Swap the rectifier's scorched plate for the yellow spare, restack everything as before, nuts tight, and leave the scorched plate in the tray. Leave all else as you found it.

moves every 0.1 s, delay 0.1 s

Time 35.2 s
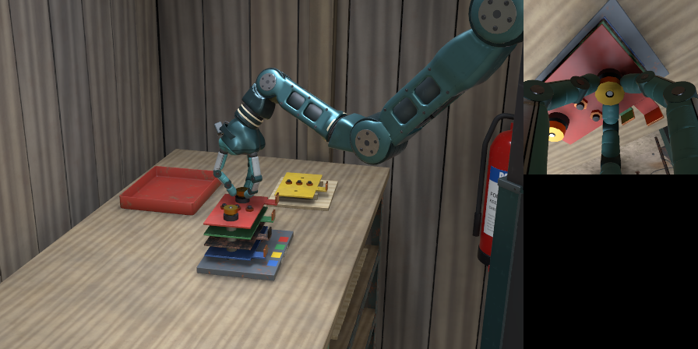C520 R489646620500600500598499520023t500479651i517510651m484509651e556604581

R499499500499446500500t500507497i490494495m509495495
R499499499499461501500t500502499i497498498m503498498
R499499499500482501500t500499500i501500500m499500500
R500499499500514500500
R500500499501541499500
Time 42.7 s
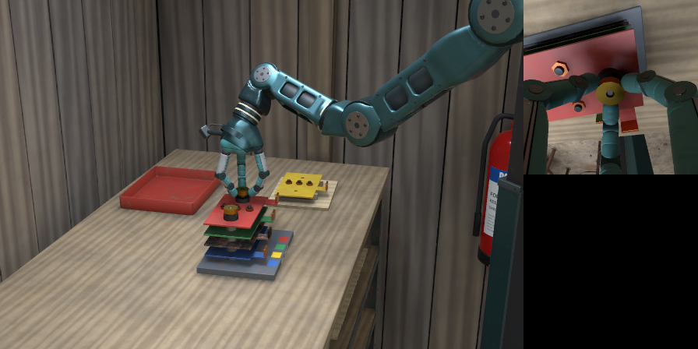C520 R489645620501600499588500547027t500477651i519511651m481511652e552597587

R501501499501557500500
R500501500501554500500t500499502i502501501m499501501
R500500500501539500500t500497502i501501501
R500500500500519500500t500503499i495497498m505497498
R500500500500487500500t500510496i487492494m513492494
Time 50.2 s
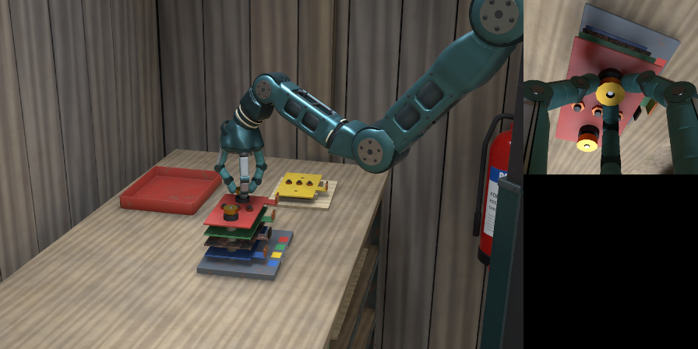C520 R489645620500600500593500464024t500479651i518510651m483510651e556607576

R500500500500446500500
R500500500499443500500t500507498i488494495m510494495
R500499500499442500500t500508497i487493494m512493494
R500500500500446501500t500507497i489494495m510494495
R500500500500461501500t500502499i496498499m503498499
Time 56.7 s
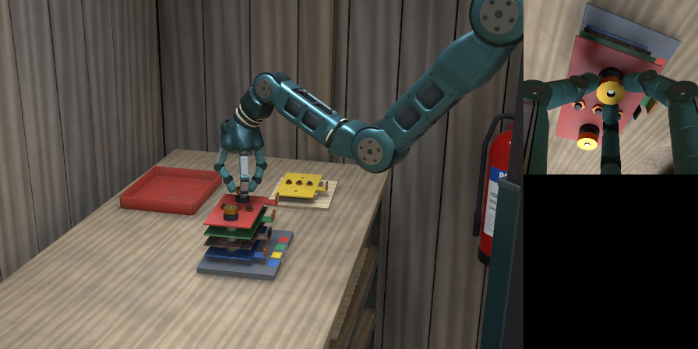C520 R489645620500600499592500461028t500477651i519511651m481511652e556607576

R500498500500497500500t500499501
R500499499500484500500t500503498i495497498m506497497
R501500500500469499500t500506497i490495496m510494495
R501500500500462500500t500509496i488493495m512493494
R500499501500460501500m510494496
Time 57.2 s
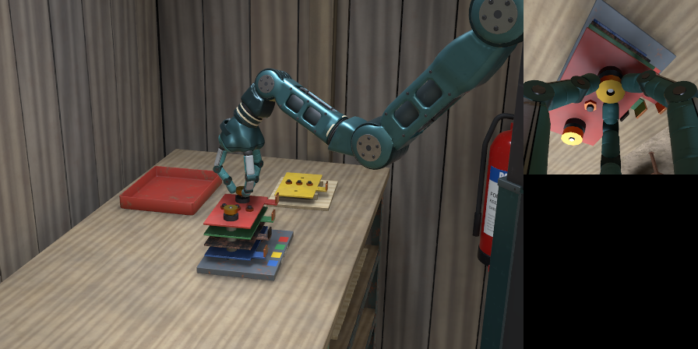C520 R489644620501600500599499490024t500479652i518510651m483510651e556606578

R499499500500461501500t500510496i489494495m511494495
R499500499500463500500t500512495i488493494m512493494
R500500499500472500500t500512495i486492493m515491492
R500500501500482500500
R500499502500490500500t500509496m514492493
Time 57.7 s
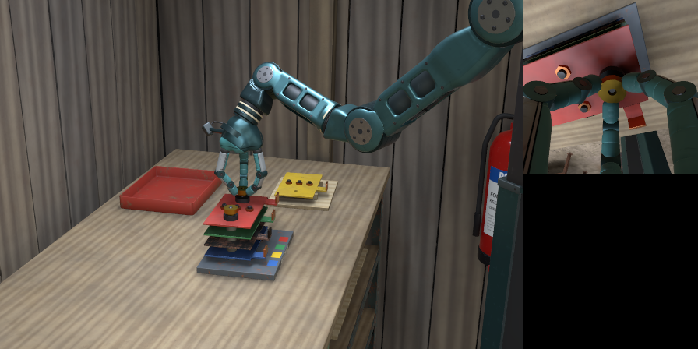C520 R489644619500600500588500548023t500481651i519511652m484509651e554600585

R500499502500494500500i484490492m513492493
R499497502
R499496502
hold
R499496501
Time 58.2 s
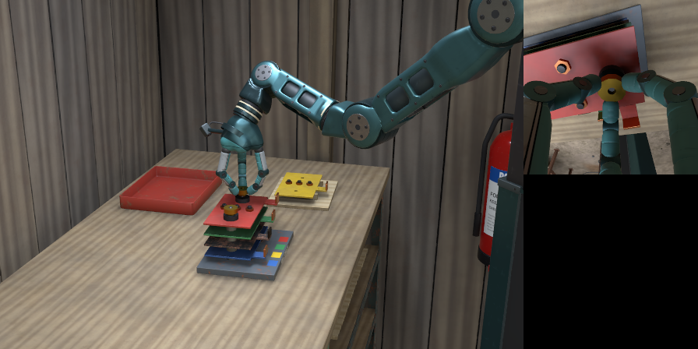C520 R489644619500600499584500554023t500480651i519511652m484509651e553598586

hold
hold
R500491501
R499483500
R497480495500501500500i484490491m513493493
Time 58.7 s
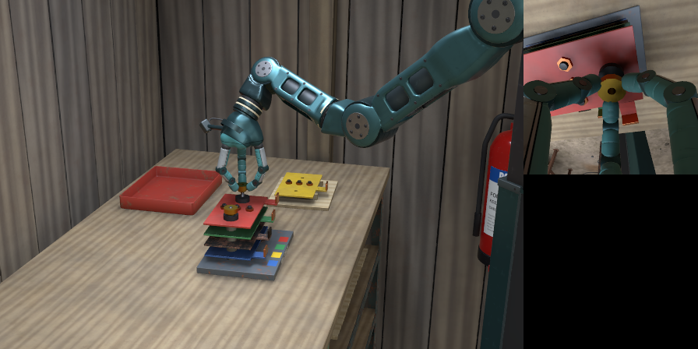C520 R489641620500600500584500555023t500480651i519511652m485509651e552598586

R496483486500502500500
R491489472500504500500
R487496460500505499500
R484499452500505499500
R483500450500506500500
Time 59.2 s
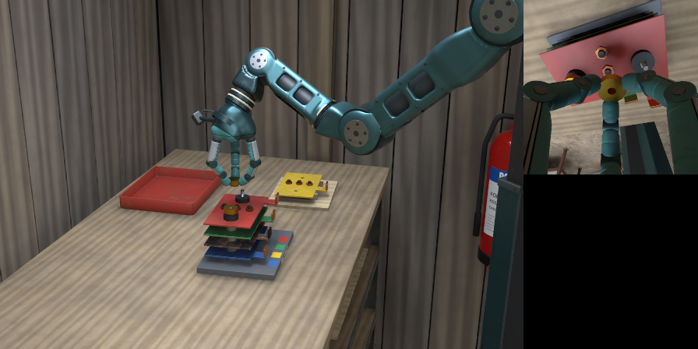C520 R484635607501600500587500550023t500480651i519511652m485509651e550600581

R483500449499506500500i483489491m513494494
R483500449499506500500
R482499449500506500500i484489491m513494494
R482500449500507501500i484489491m513494494
R483501449500507501500i484489491m513494494
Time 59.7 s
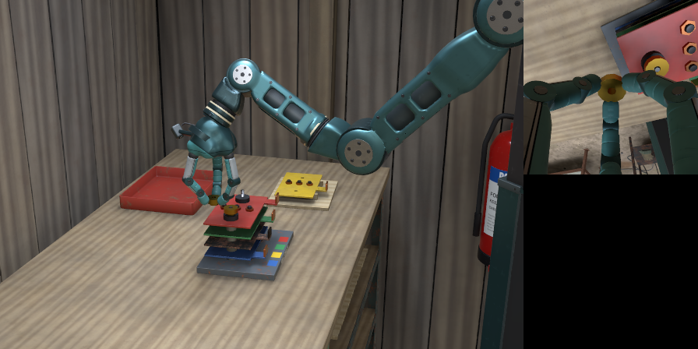C520 R475635580501600500592500540023t500480651i519511652m484509651e547604566

R483503450500506500500i484489491m513494494
R484510455500505500500i484489491m513494494
R487519461500504500500i484489491m513494494
R491528472500503500500i484489491m513494494
R494533482500503501500i484489491m513494494
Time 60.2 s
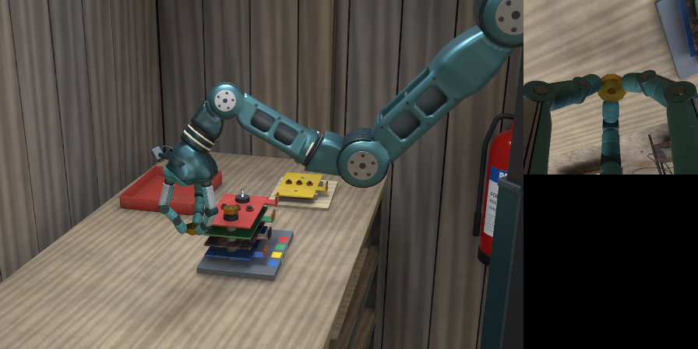C520 R467641556501600500595499530023t500480651i519511652m484509651e545605553

R497536491i484489491m513494494
R499537496i484488491m513495494
R500537499i484488490m513495493
R501536500i484488490m513495493
R501529500t501510496i484488491m513495494
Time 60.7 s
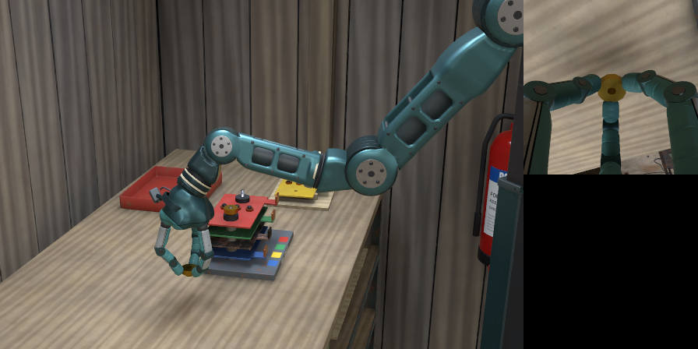C520 R466660552500600500596500528023t500480651i518511652m485509651e548608550

R500520500t501510496i484489491m513495494
R500510500t501510496i484489491m513495494
R500503500t501510496i484488491m513495494
Rt501510496i484488491m513495494
Rt501510496i484488491m513495494
R500501500i484488491m513495494
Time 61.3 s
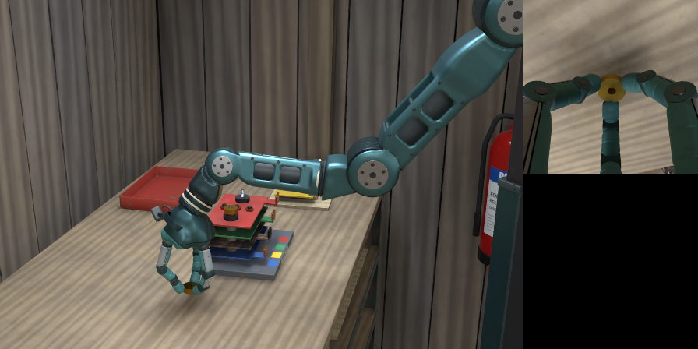C520 R466668552500600500596500528023t500480652i518511652m484509651e548608550

R500507500t501510495i484488491m513495494
R500514500t501510495i484488491m513495494
R500515500t501510495i484488491m513495494
R500512500t501507497i488491494m510497496
R500507500t500503499i496497498m503499499
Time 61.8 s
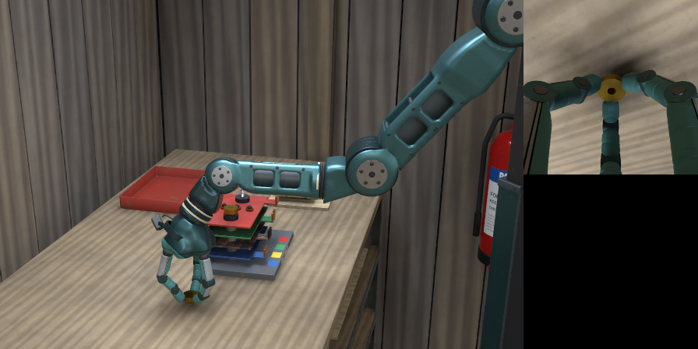C520 R466673552500600500596500528023t500480651i518511652m484509651e548608550

Rt500499500i501500500m499500500
Rt500499500
Rt500498500i501501500m499501500
Rt500498500i501501500m498501500
Rt500495500i504502500m494503500
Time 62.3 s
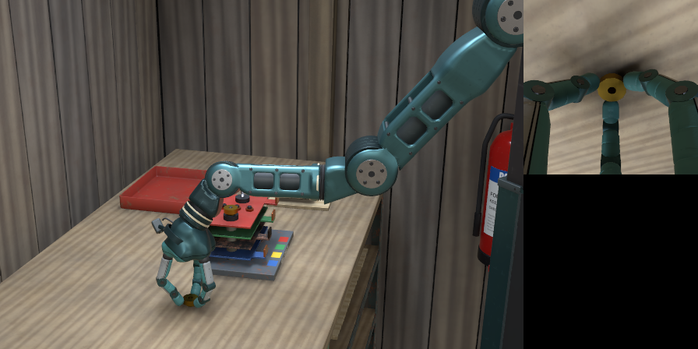C520 R466674552500600500596500528028t500478652i521512652m483510652e548608550

Ri504502500m494503500
Rt500496500i502501500
hold
Rm498501501
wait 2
Rt500500501
hold
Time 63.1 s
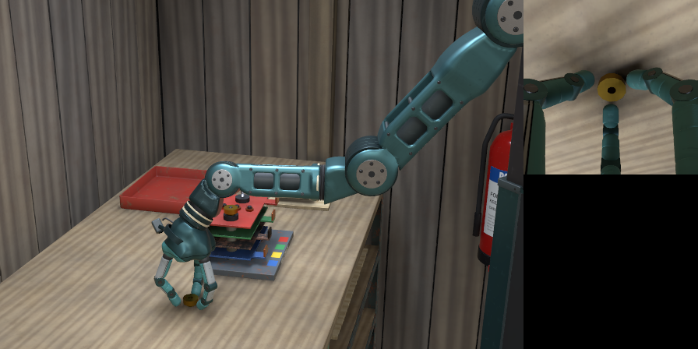C520 R466674552500600500596500528039t500472652i524514652m476514653e548608550

R500501500
hold
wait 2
R500491500
R500481500
R500470500
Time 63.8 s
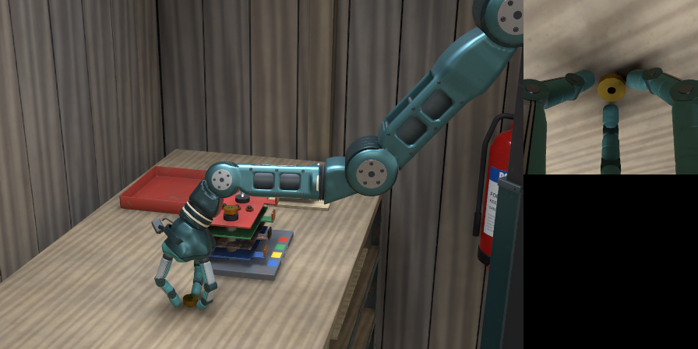C520 R466673552500600500596500528039t500472653i524514652m476514653e548608550

R500463500
R500459500
R500459501i501500500
R501459503500501499500
R502460507500502499500
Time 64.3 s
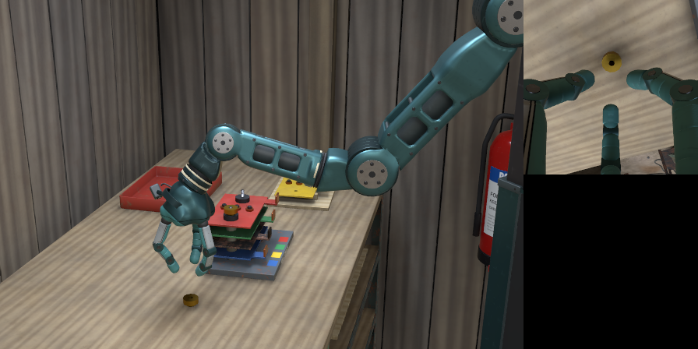C520 R466654552499600500596501528039t500472653i524514652m476514653e548608550

R505462514500505499500
R509467522500508500500
R514477533500511500500
R518488543500514499500
R520495547500516499500
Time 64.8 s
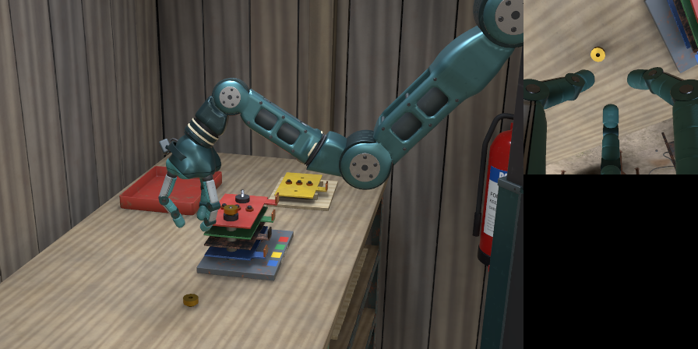C520 R469636562499600500598501517039t500472653i524514652m476514653e546606554

R520498548500516500500
R519500547500516500500
R518501545500515499500
R515502537500513499500
R512503529501510500500
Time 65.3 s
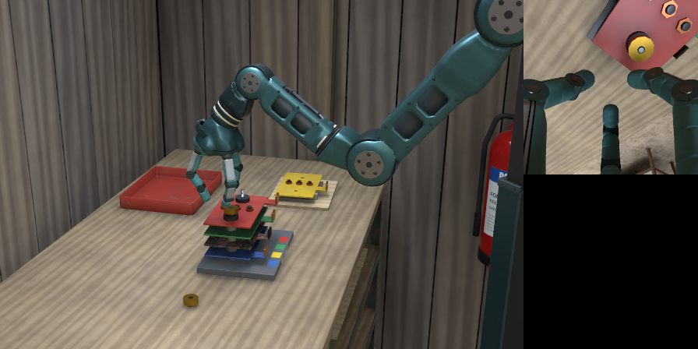C520 R480635587500600499599500489039t500472653i524514652m476514653e552608564

R507508518501506500500
R504511508
R502509502500501500500
hold
hold
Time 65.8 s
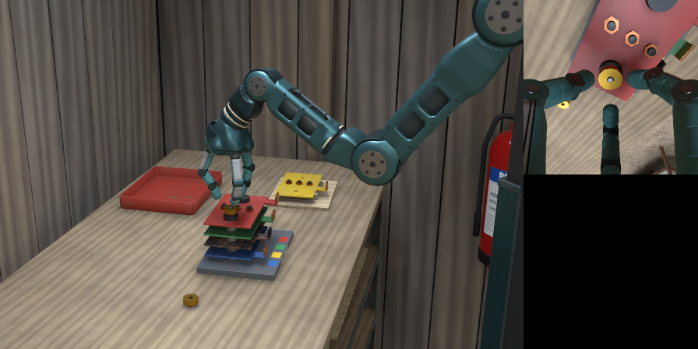C520 R483639596500600500598500478039t500472653i524514652m476514653e554609566

hold
R500505500
R500511499
R500514499
R500513500
R500511500
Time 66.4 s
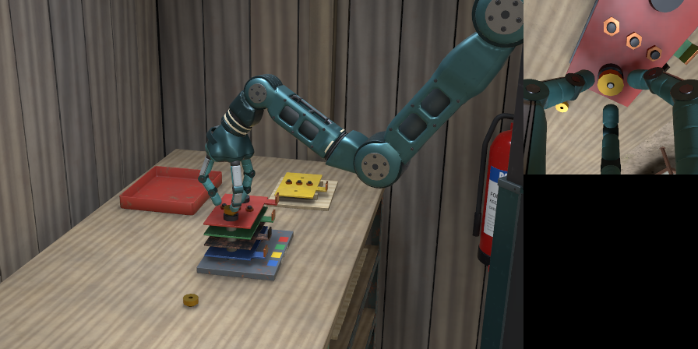C520 R483642595500600499598500478039t500472653i524514652m476514653e556610565

R500509500
hold
hold
R500500500
Rt500506500i496498500m505497500
hold
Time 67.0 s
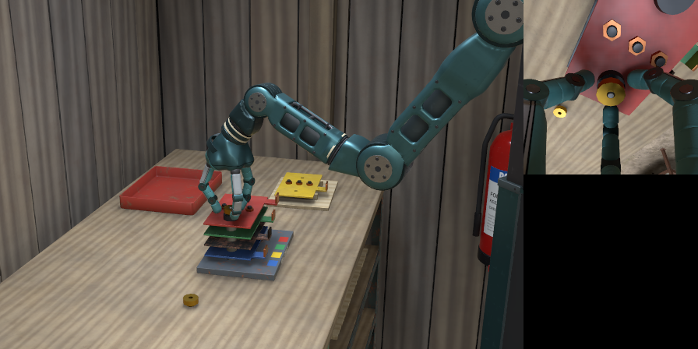C520 R483646595500600500598500478039t500472653i524514652m476514653e557611565

Rt500506500i496498500m505497500
Rt500504500i496498500m504498500
Rt500502499i499500500m501499499
Rt500506497i494496497m508496496
Rt500509496i491495496m510494495
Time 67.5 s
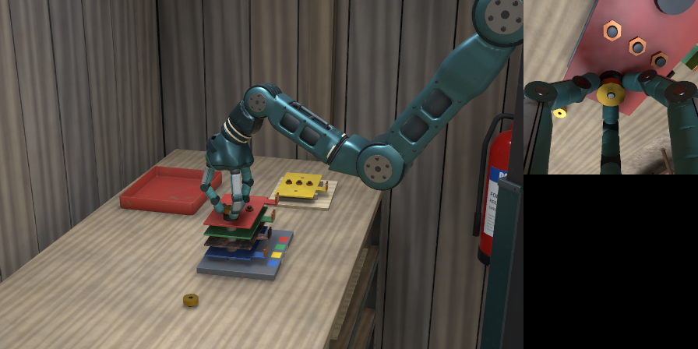C520 R483646595500600500598500478026t500479653i519511652m481511652e557611565

Ri491495496m510494495
Rt500510496i490494495m512493494
hold
hold
Rm512493494
hold
R501498500
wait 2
R502499500500478500500
R502499500500455500500
R501499501500446500500t500511495i489494495m512492494
R501499501500445500500t500513494i487492493m514491492
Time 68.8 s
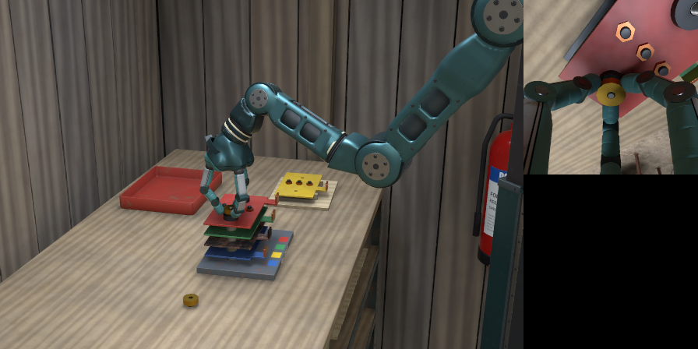C520 R483646595500600500600500509024t500480652i518510651m483510652e556610568

R501499501500446500500t500514493i486491492m516490491
R501499501500449500500t500515493i485491492m517490491
R501498501499462500500
R501498501499475500500t500511495i488493494m513492493
R501498501499486500500t500504498i496498498m504497498
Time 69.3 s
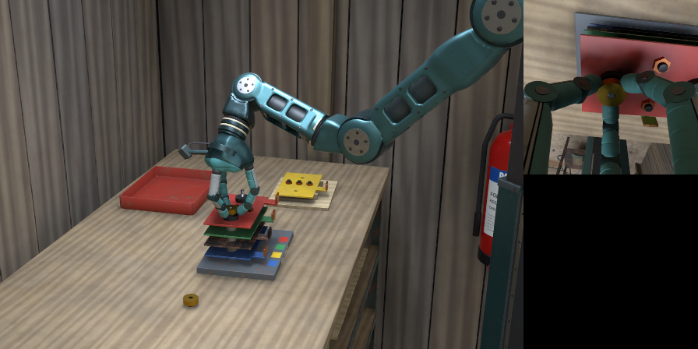C520 R483646595500600500556500583023t500480652i517510651m483510652e549601576

R501498501500496500500t500499500i501500500m499500500
R501499501500519500500t500499500m499501500
R501499501501541500500t500499500i501501500m499501500
R501500500500552500500t500499500i502501500m498501500
R501500499500554500500
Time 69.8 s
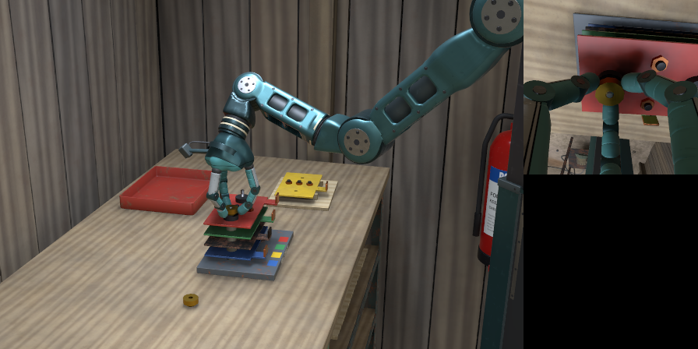C520 R483646596501600500570499572028t500477653i519511651m481511652e550603575

R500500499500554500500t500499499i501500500
R499500499500550500500t500501499i499500501m502499500
R499500499500537501500t500501500i498499501m503498500
R500500499501523501500t500499501i497498501
R501500500501513500500t500501500i498499499m502499499
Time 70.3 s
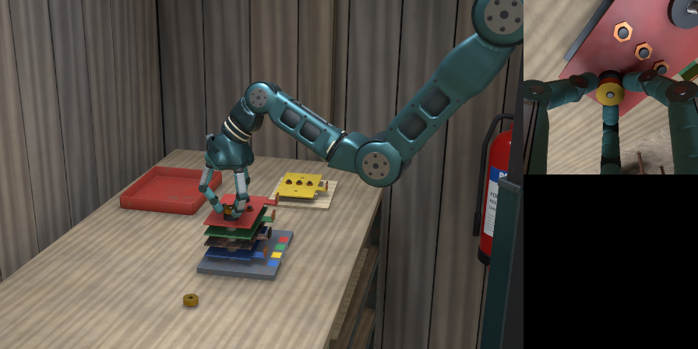C520 R483646596500600499600500492029t500477652i520511652m481511652e556611566

R500500500500504499500t500506497i493496496m508495496
R500500500500481499500t500512494i487493492m514492492
R500500500500459500500t500511495i487493493m515491492
R500500500500447500500t500508497i490494495m511494495
R500499500499445500500t500509497i489494495m512493494
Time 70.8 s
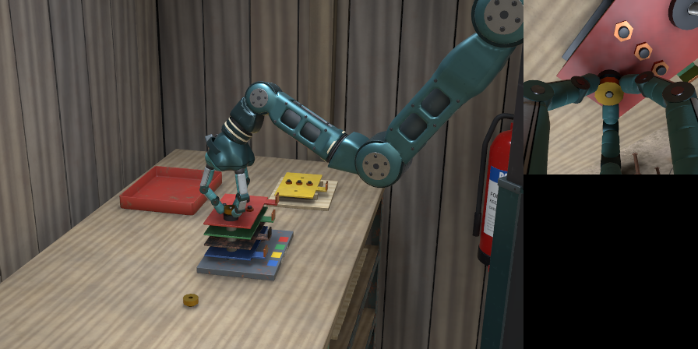C520 R484646595501600500600499509023t500479651i516509651m483510651e556610568

R499499500499446500500t500511496i487493494m514492493
R499500500499450500500t500513495i485491492m515491492
R500499499500463501500
R500499499500476501500t500509496i489493494m512493494
R500499499500487500500t500503498i496498498m504498498
